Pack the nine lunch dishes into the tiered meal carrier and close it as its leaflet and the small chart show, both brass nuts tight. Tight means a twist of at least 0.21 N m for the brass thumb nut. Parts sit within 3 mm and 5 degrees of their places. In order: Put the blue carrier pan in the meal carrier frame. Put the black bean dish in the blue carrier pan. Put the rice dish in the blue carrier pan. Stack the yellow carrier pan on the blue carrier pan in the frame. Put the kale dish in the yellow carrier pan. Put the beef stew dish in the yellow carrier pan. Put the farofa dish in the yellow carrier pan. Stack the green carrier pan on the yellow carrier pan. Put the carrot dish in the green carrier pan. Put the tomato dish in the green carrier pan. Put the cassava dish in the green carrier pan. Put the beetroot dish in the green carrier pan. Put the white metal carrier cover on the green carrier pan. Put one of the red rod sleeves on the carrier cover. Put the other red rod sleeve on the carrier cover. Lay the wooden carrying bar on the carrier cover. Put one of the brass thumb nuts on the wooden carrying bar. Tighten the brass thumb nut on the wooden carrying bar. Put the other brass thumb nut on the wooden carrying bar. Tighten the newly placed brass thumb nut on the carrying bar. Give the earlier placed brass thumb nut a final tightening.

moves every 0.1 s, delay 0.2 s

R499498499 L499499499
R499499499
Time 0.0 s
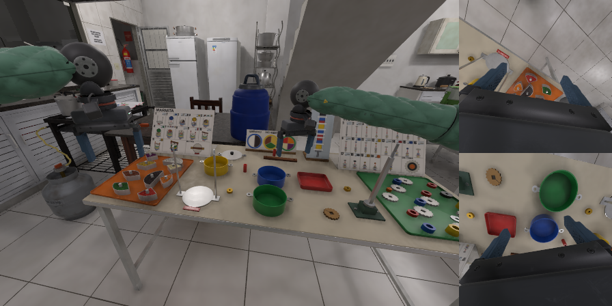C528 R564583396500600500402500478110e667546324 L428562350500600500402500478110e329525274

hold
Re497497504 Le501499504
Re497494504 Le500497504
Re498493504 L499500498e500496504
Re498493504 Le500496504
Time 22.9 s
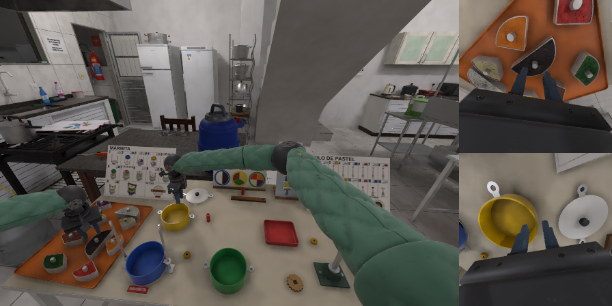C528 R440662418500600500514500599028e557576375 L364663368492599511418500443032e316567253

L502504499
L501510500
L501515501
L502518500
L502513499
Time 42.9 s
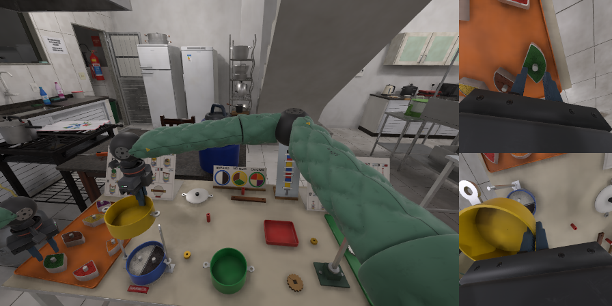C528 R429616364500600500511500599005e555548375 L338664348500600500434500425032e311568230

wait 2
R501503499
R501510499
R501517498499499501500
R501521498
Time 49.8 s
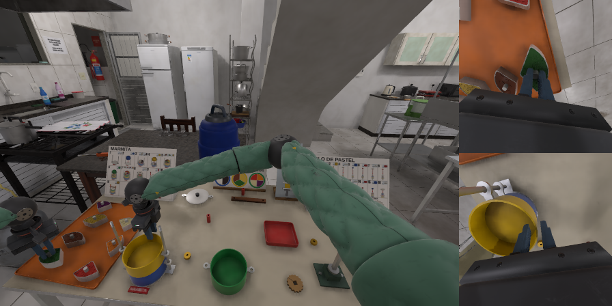C528 R429653363500600500510500600022e551570375 L338661347500600500434500425012e312568229

R541471496 L523442497500498500500
R553482496 L533448497499497500500
R557487496 L543453496499497500500
R560495495 L550459495500496500500
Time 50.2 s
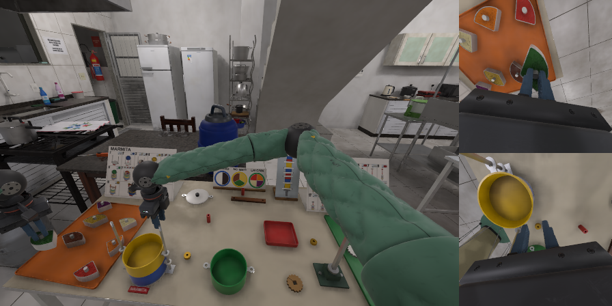C528 R442638362500600500510500600028e564560376 L345635347500600500436500423012e311563226

R560503494500499500500 L554466494500495500500e503490521
R557511495 L556472494499495500500e504486526
R556520495 L559474494500496500500
R554527495 L560478493500495499500
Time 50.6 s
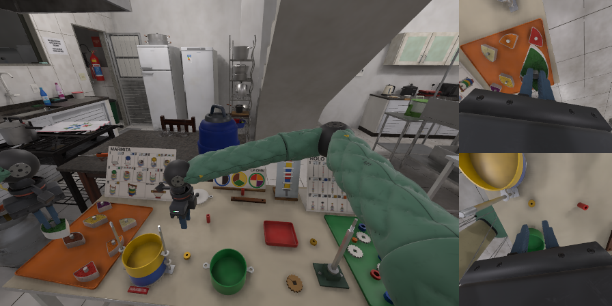C528 R467637361499600501509500600028e588558374 L366619345500600500441500419012e311559230

R550531495e542517487 L560481494500495499500
R548533495e538514486 L561485493499495499500
R546532495 L563488493499495500500
R536526496500499500500 L560496493500495500500e514491545
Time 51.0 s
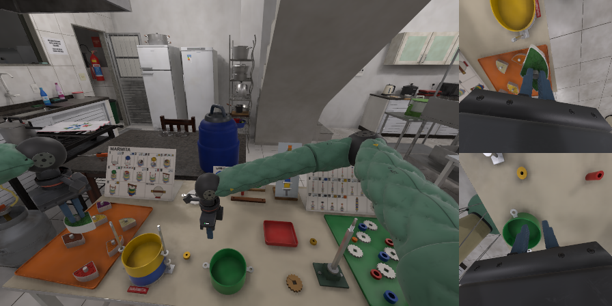C528 R490650359499600500509500600028e610564368 L392610342500600500447500415012e313553241

R526521497 L559507493500495500500e516493547
R514515498 L550523494500496499500e516500543
R505509499 L535539496500497499500
R501503499500500499500 L521550496500497499500
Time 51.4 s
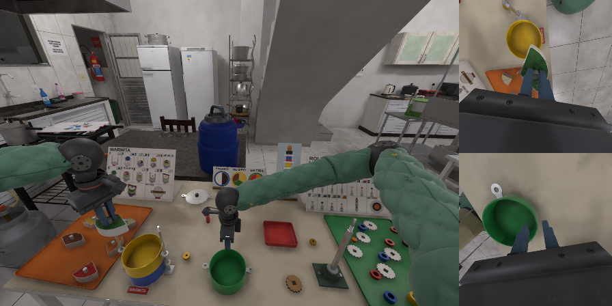C528 R503662357499600500508500600028e623569362 L417612340499600500453499412012e318549259

R500500499 L508552498
L502548498e502522510
L500536498501499500500e502515507
L501524498
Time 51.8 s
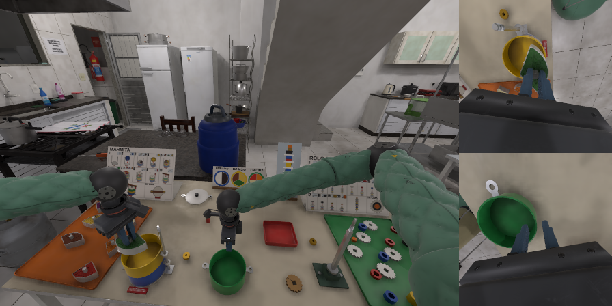C528 R504663357500600500508500600028e624571361 L425633338500600499456499410012e321556269

L501513499
L501505500
hold
hold
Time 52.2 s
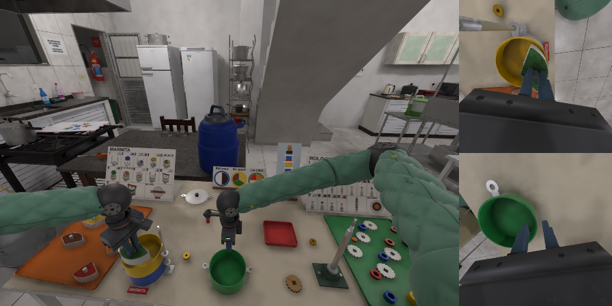C528 R504664357500600500508500600028e624571361 L425643338500600500457500410012e322561271

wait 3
L501499498
hold
L500498499
hold
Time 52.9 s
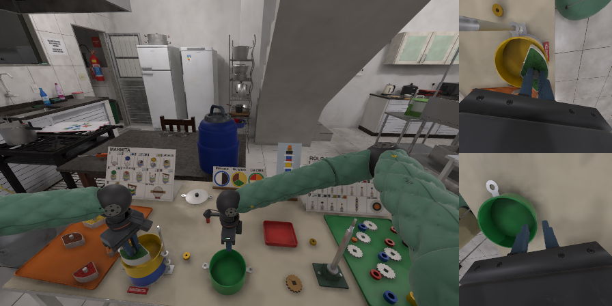C528 R504664357500600500508500600028e624571361 L425644338500600500457500410012e322562271

hold
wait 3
L502504499
L502510500
L502518499500500499500
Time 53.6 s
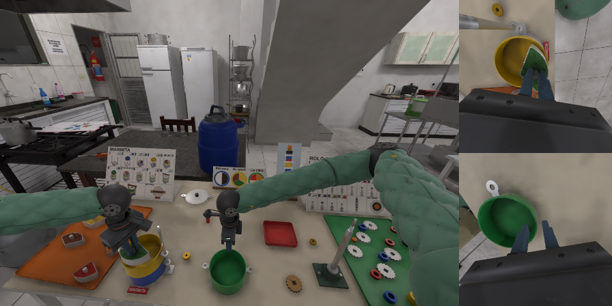C528 R504664357500600500508500600028e624571361 L425644338500600500457500410012e322562271

L501524498
L501522498e503509507
L501519499
L501512499
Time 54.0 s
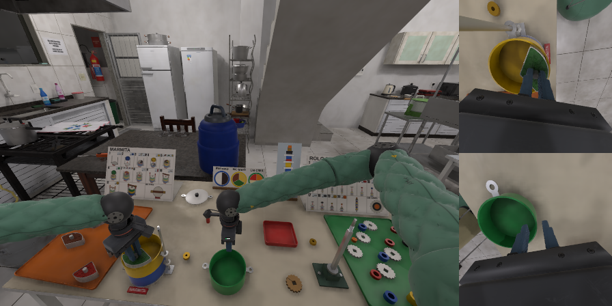C528 R504663357500600500508500600028e624571361 L425653338501600500457500410012e322566272

L501505499
hold
L500499499500500501510
hold
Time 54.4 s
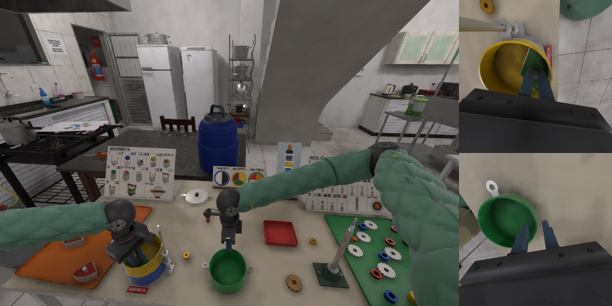C528 R504663357500600500508500600028e624570361 L425658338501600500457500410012e323567273

L501499499500500500500
hold
hold
hold
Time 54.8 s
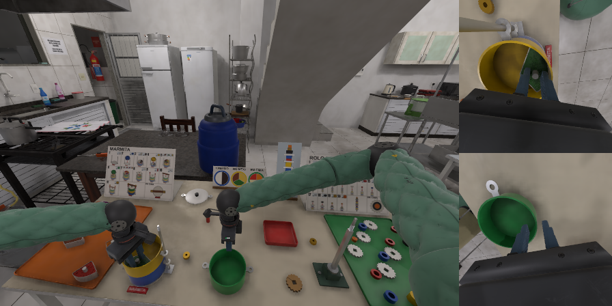C528 R504663357500600500508500600028e624570361 L425658338501600500457500410022e323567273

L501491499
L501483499
L501475500
L501468500
L500457499e500482498
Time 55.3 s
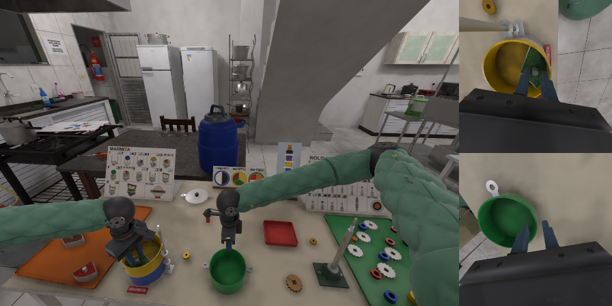C528 R504663357500600500508500600028e624570361 L425653338501600500457500410022e322566272

L499447500500501500500e499477496
L493441503500503500500e498475492
L483443506500506500510e496479487
L468456510499510500500e493488480
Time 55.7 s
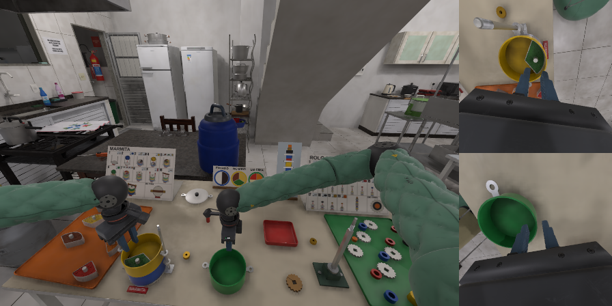C528 R504663357500600500508500600028e624571361 L423630339501600500455501411022e321555267

L456469516500513500500e492494477
L447485520500515500500e491502476
L444497521500516501500e493505481
L442506521500517501500e494509484
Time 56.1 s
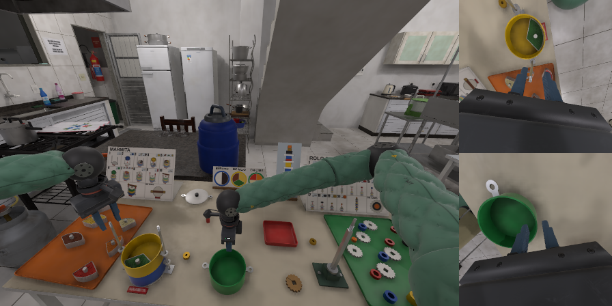C528 R504663357500600500508500600028e624571362 L408617345501600500442501419032e317552259

L446511520500516501500e495509488
L446517520500516501500e497509493
L449521519500515501500e499511499
R501499499 L450525519501515501500e500511502
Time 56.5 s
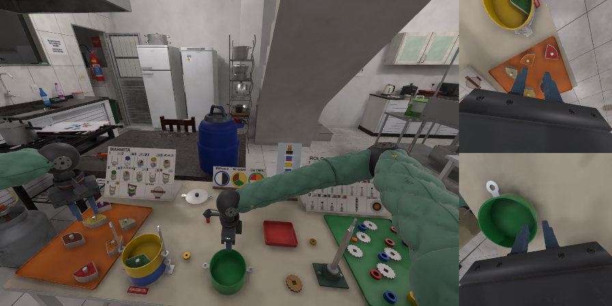C528 R504663357500600500508500600028e624571362 L380622355501600499421500438032e314556248

L451530519501515501500e500510503
L453533518501514501500e502510509
L455534517501513501500
L456534517500513501500
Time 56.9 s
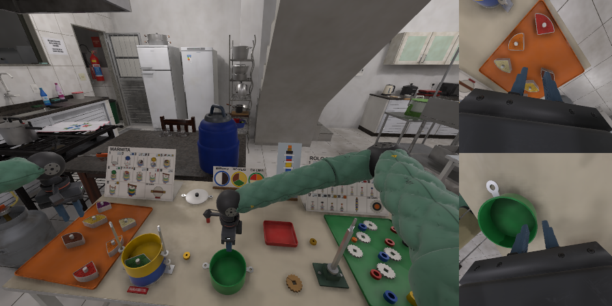C528 R504663357500600500508500600028e624571362 L360633363501600499411501455032e313559246

L457536517500514501500
L462539516501518501500
L469540512501520501500e506513521
L481535507501520500500
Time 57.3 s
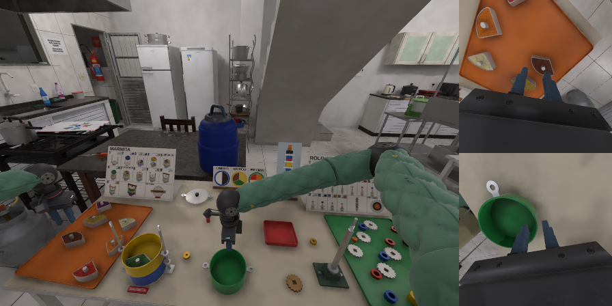C528 R504663357500600500508500600028e625570361 L340649370501600499403500476032e314563249

L493527503501518500500
L500517500501513501500
L502507499501507501500
L501501500
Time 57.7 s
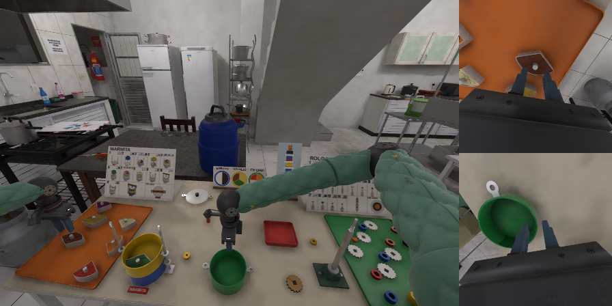C528 R504663357500600500508500600028e625571361 L333664373500600499400501506032e316569253

hold
hold
hold
L501504500
L501510500500499500500
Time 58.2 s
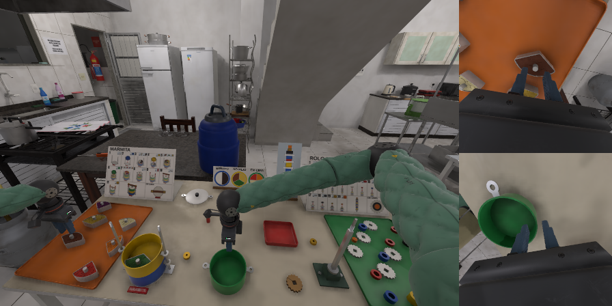C528 R504663357500600500508500600028e625571361 L333665373500600500400500508032e315570253

L501514500
L501516500
L502512500
L502505499500500500468
